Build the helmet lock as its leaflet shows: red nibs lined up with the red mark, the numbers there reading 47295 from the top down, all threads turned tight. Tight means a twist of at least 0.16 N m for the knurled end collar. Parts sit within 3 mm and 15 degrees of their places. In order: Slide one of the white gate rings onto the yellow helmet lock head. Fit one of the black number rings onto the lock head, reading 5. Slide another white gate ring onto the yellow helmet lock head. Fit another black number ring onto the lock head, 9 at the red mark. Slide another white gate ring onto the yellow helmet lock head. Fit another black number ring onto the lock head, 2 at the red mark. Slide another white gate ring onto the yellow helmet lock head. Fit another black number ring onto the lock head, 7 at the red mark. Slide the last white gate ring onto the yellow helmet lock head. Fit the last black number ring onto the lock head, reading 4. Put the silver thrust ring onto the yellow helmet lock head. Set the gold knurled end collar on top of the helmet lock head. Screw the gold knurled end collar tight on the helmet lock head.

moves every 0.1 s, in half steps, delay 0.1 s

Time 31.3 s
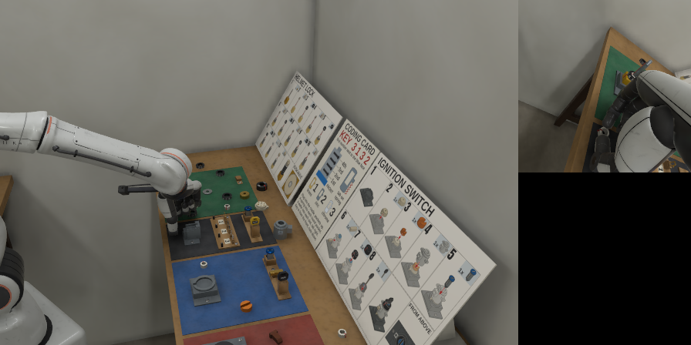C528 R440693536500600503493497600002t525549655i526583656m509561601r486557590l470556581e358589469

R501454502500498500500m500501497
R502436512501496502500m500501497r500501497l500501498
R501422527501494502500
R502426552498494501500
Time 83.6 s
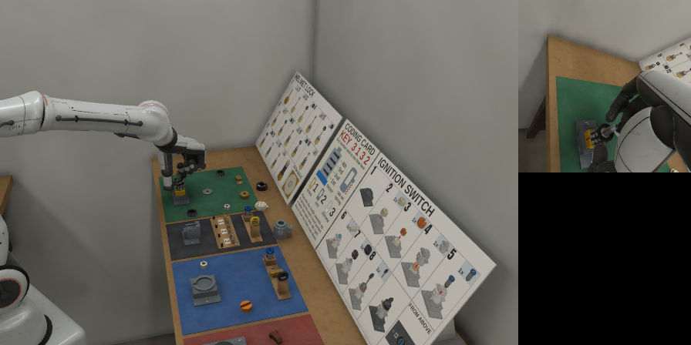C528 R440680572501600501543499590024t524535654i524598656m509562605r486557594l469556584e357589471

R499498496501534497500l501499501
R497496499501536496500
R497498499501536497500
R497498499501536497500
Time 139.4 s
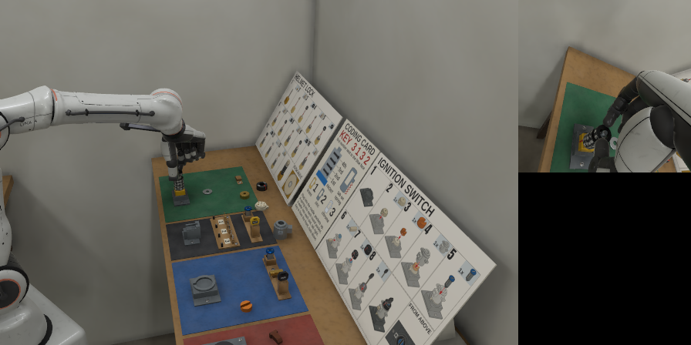C528 R440673573499600499515501599011t524542654i525587657m509562597r486558586l470557578e362590475

R503500501
R506500498
R504500494
R500500494
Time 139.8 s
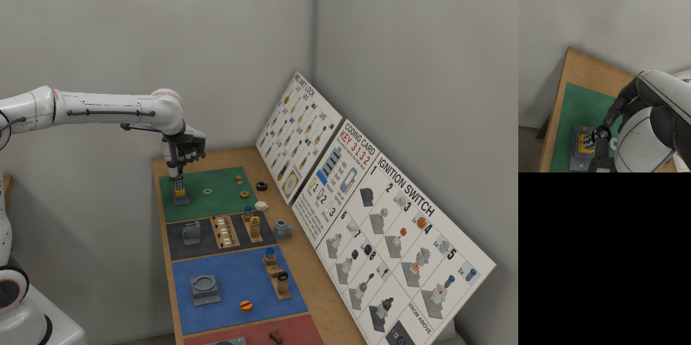C528 R441673573499600499515501599011t524542654i525587657m509562597r486558586l470557578e363590475

R494500496
R491500499
R492502503
R499502504
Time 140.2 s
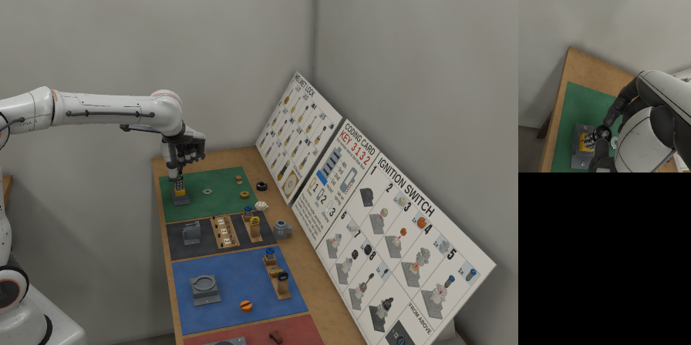C528 R440674572499600500515501599011t524542654i525587657m509562597r486558586l470557578e362590475

R505500503
R508500497
R508500493
R502500493
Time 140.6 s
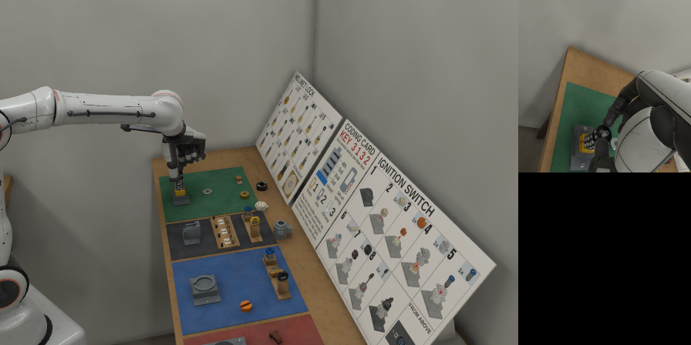C528 R441674573499600499515501599011t524542654i525587657m509562597r486558586l470557578e363590476

R494498494
R489498497
R491498503
R499500504
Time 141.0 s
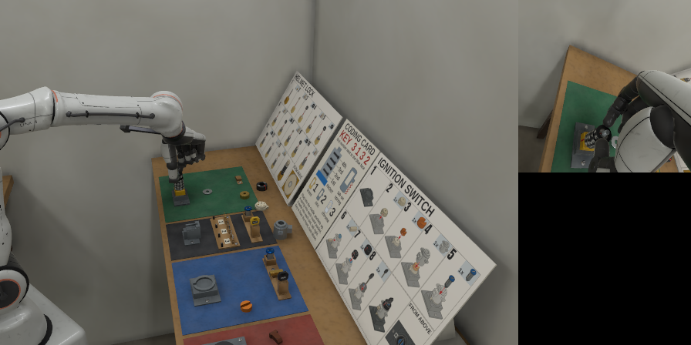C528 R440674572499600500515500599011t524542654i525587657m509562597r486558586l470557578e362590475

R507500502
R508500499501506502500
R507500496502512499500
R500502494502518499500
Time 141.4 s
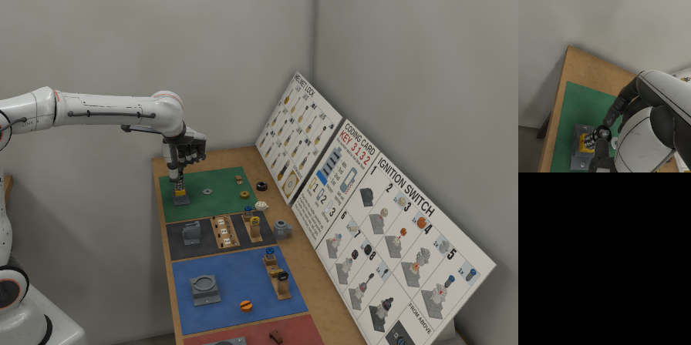C528 R441675573499600500518501598011t524542654i525587657m509562597r486558586l470557578e362590475

R494506496500520500500
R493504498499512498500
R496500499499502498500
R499500498500486500500
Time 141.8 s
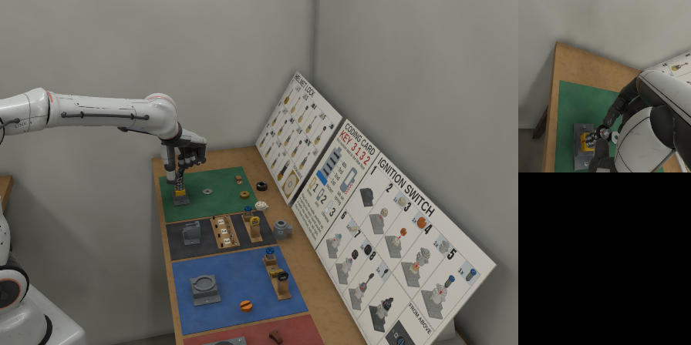C528 R440675572499600500528500596011t524542654i525587657m509562597r486558586l470557578e360590473

R500500500500472500500
R500500500500480500500
hold
hold
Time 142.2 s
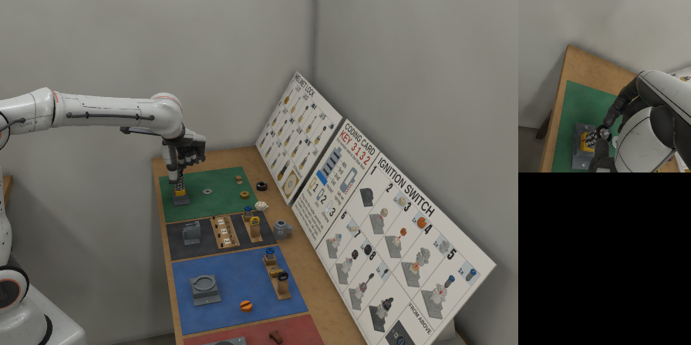C528 R441676573500600500515500599011t524542654i525587657m509562597r486558586l470557578e362590475

hold
hold
hold
R499502498500498500500
hold
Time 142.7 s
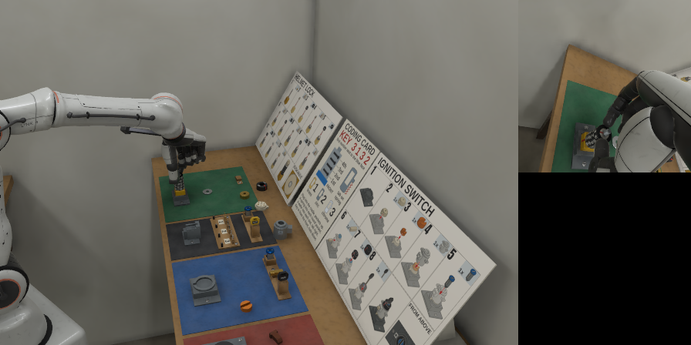C528 R441676573499600500515500599011t524542654i525587657m509562597r486558586l470557578e363590475

hold
hold
hold
hold
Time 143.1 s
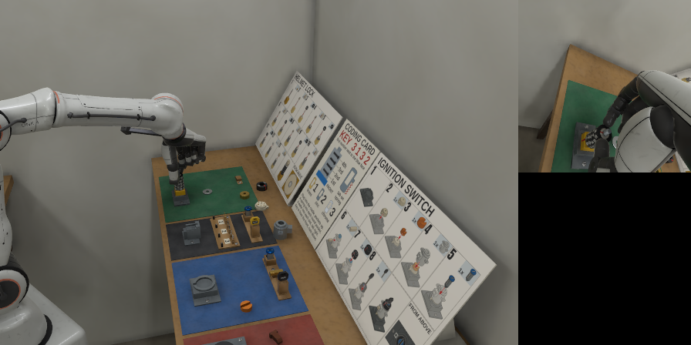C528 R441676573499600500515500599011t524542654i525587657m509562597r486558586l470557578e363590475

R499500498500494500500
R499500498500484500500
R500500500500478500500
R498500501500476500500
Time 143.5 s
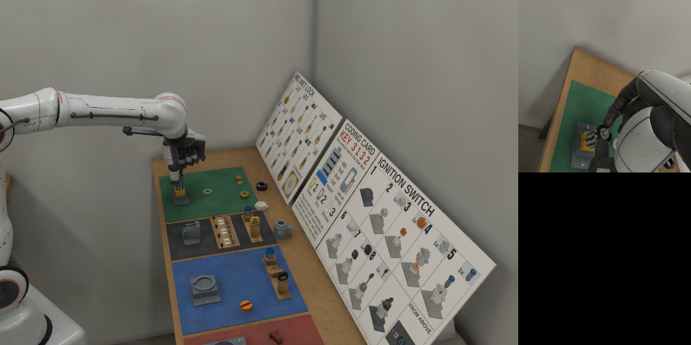C528 R441676573500600500505500600011t524542654i525587657m509562597r486558586l470557578e365591477

R498500501501478502500
R499500498501484502500
R499502498500492500500
hold
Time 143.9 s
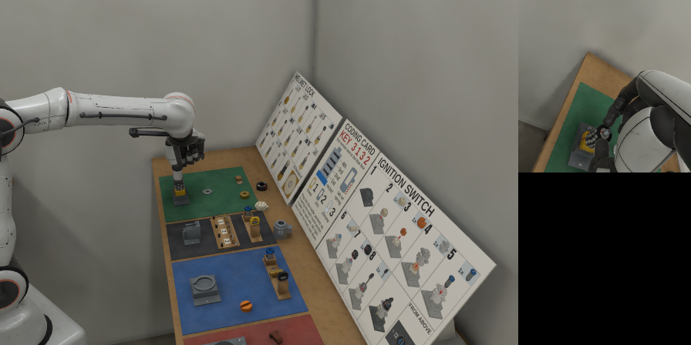C528 R440676573499600500493500600011t524542654i525587657m509562597r486558586l470557578e368592479

hold
hold
R499500498500502500500t500502500
Rt500501500i500499499
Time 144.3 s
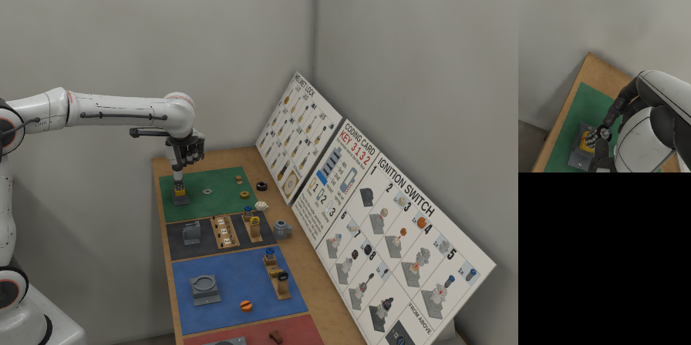C528 R440676573499600500493500600011t524542654i525587657m509562597r486558586l470557578e368592479

R499498498t500499500i500501500
R499498498500498500500i500501500
R499496498t500498500i500502500
R499494498t500497500i500502500
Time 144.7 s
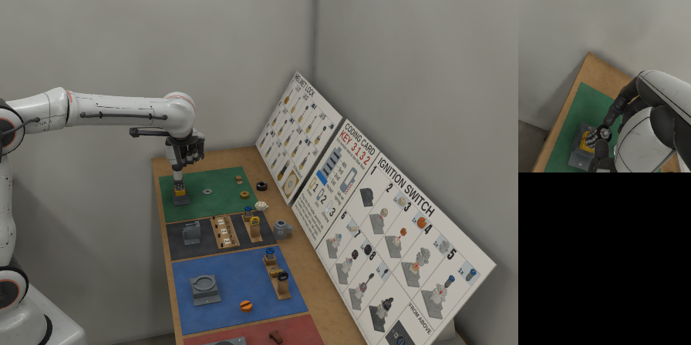C528 R440676573499600500493500600013t524541654i525589657m509562597r486558586l470557578e368592479

R499482498504500499500t499495500i499505500r500500501
R504472499t500496500i499507500m500500504r500500503l500500502
R523480505504500501500t500498500m500499506
R542500511504500501500m500500506r500500503l500499502
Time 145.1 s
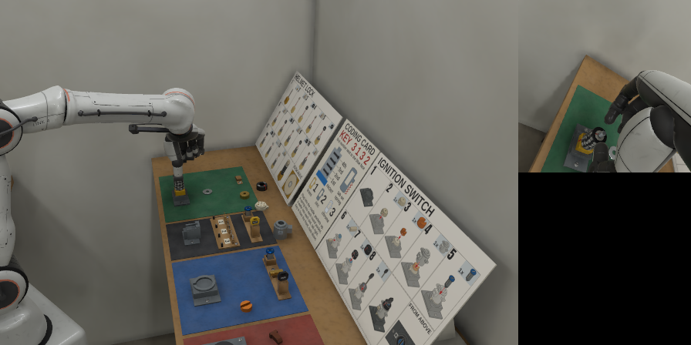C528 R442672573500600502492498600021t524536654i524596657m509562601r486558589l470557580e368592479

R561528518m500500504r500500503l500500502
R568550520502502499500t500501500r500500503l500500502
R565558519r499500503l500500503
R556552515m500500501
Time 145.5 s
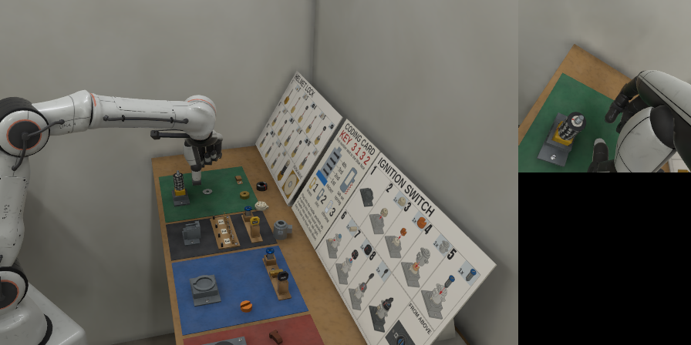C528 R456681578499600503493497600021t524537654i524596657m509562605r486558592l469556583e381596486

R539544510
R521532506l501499501
R509514501
hold
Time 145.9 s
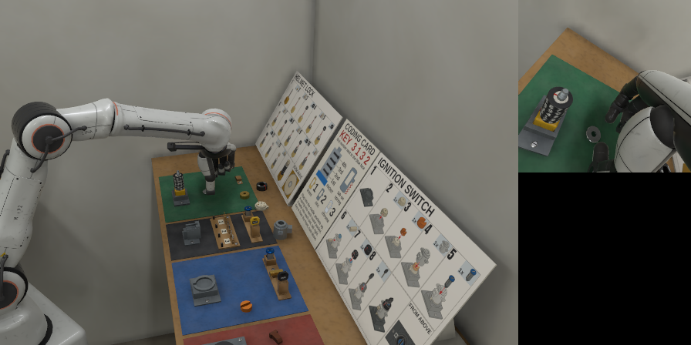C528 R462688579499600503493497600021t524537654i524596657m509562605r485557594l470555585e387600489

R499498498
hold
R497500499
R492510501
R489520504
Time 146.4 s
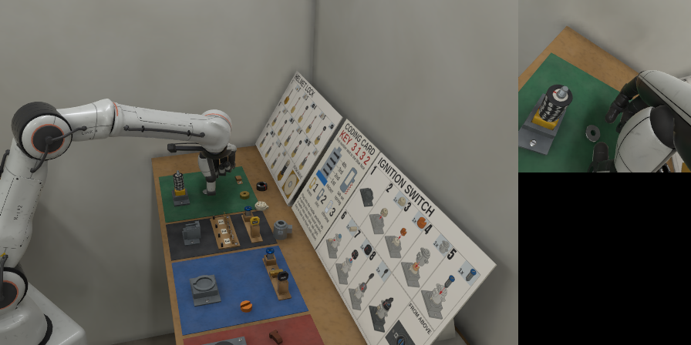C528 R462688579500600504493496600021t524537654i524596657m509562605r485557594l470555585e386600489

R491522503
R492518501
R496514499
R497510499
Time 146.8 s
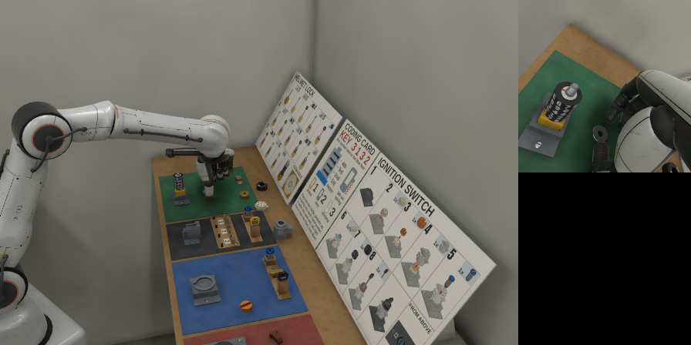C528 R460693580500600503493497600021t524537654i524596657m509562605r485557594l470555585e386600490

R497504499
R497504499
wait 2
Rt501505500i500495500
hold
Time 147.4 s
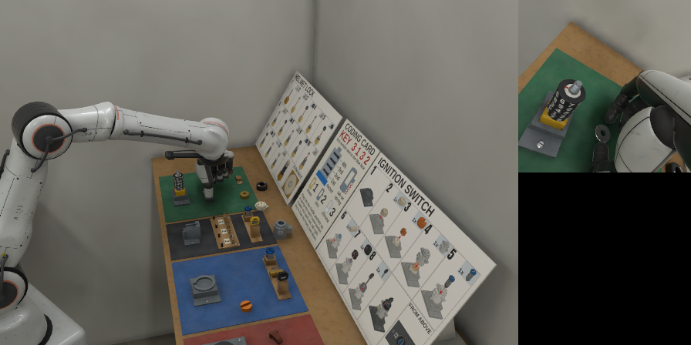C528 R460694580500600504493496600019t524538654i524595656m509562605r485557594l470555585e386600490

Ri501495500
Rt500502501i500496501
Ri500496501
Rt500502501i500496501
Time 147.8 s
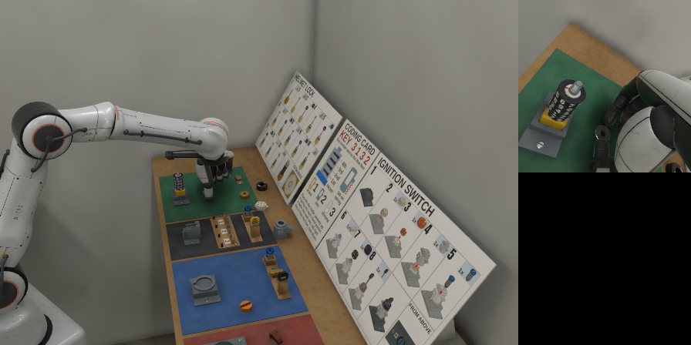C528 R460694580500600504493496600012t524542654i525589656m509562605r485557594l470555585e386600490

Rt500503500i500495500
Rt500504500i500495500
Rt500499500i500499500
Rt500501499i500498499m500500499r500500499l500500499
Rt501503498i501497498m500499495r500500496l501500496
Rl501501496
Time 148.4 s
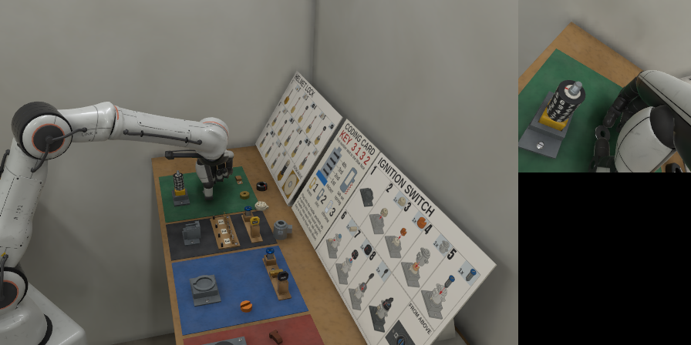C528 R460694581500600504493496600009t524543654i525586656m509562604r486557593l469555584e386600490

R499498498i501496499m500500495r500500496l501501496
R499490498m500500495r500500496l501501496
R499480498
R499466498t500504499m500500496r500501496l500501497
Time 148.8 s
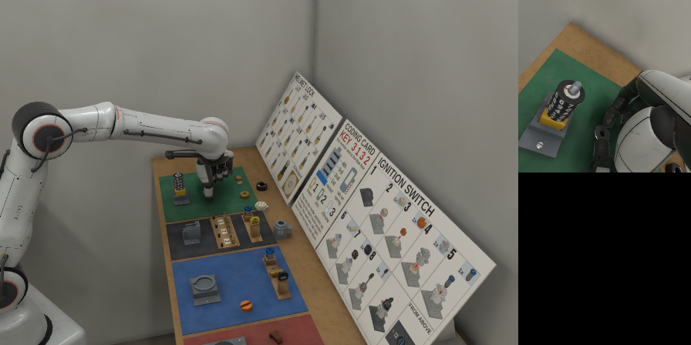C528 R460693580500600503493496600009t525543654i526586657m509561597r486557587l470556578e386600490

R495450497500498500500
R490432495500496500500m500501497r500501497l500501497
R477420489500496500500
R458418480500496500500m500502498r500502498l500501499
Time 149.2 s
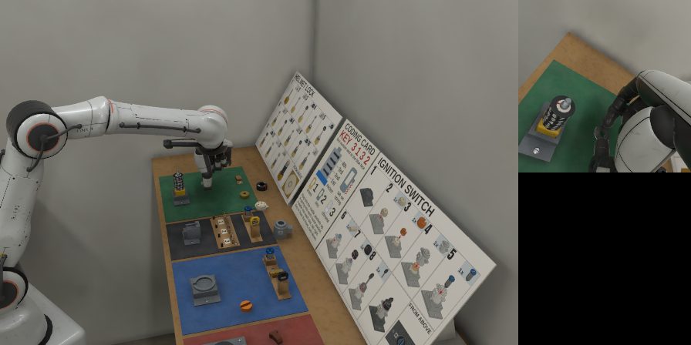C528 R459681580500600504492496600009t524544654i526586657m509562593r486558583l469558575e382597487

R444432476500496500500
R439452474498496501500
R443470475499496503500
R458488480
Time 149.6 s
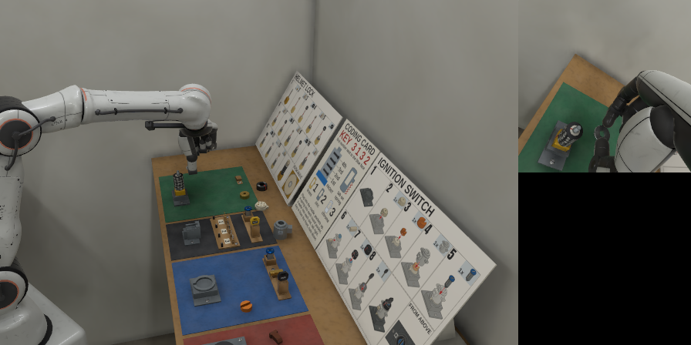C528 R447668575501600504489496599010t524544654i526586657m509563592r486560582l469559574e371592480

R475498487499498503500
hold
hold
hold
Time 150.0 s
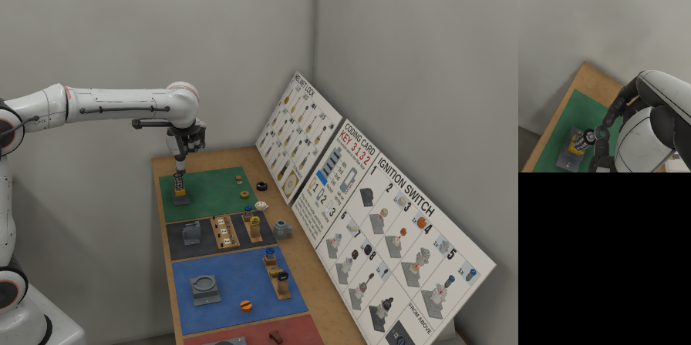C528 R442667573500600504488496599010t524544654i526586657m509563592r486560582l469559574e368592478

R493504498
R487510498
R489512497
R495514497
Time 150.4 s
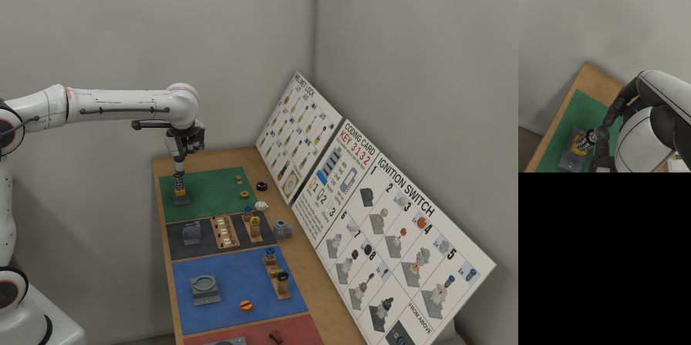C528 R441669573499600504488496599010t524544654i526586657m509563592r486560582l469559574e368591478

R497514499
R499516498
R499514498
R499512498
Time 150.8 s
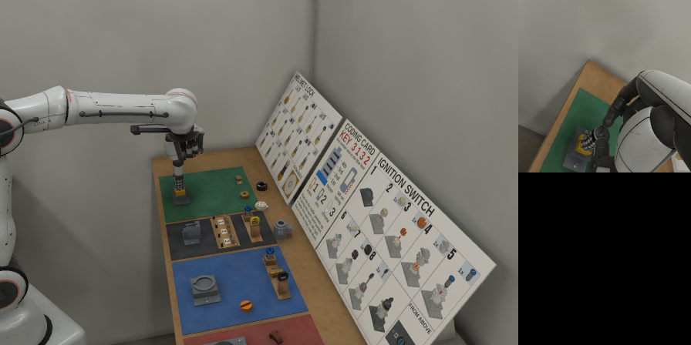C528 R441672573499600504488496599010t524544654i526586657m509563592r486560582l469559574e368591478

hold
hold
hold
R499500498500502500500t501502499i500498499
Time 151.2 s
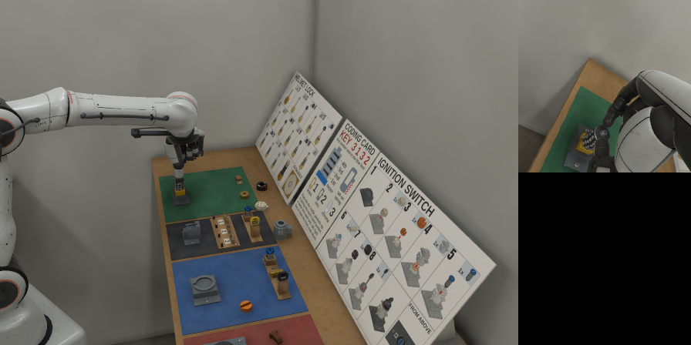C528 R441673573499600504488496599010t524544654i526586657m509563592r486560582l469559574e368591478

Rt500499500i500499500
Ri500501500
R499498498500498500500t500498500i500502500
R499496498t500497500i500503500
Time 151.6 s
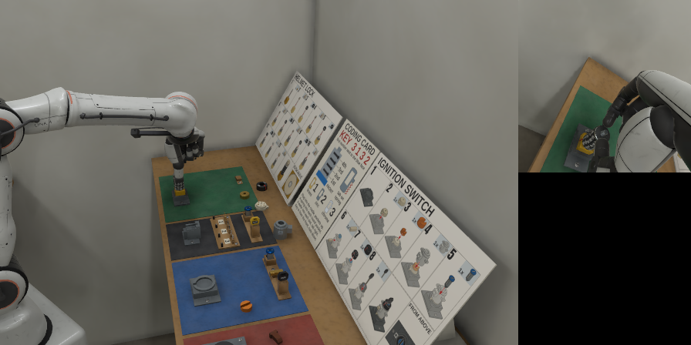C528 R441673573499600504488496599011t524543654i525587656m509563592r486560582l469559574e368592478

R499492498t500496500i500505500m500500501r500500501l500500501
R499480498t500494500i499508500m500499507r500499503l501497504
R508472497t500496500m500498510l500499504
R535484499500502500500i499504500m500500508r500496505l500499502
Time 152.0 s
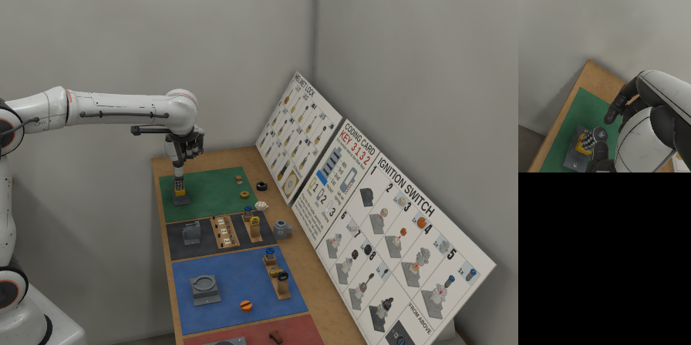C528 R441670572499600504488496599021t524537654i525595657m509562599r486559585l469557578e368591478

R565504498500504500500m500500506r500497505l500500502
R583522498r500498505l501500502
R590530498500502500500l501500502
R592534497m500500501r500500502l501500502
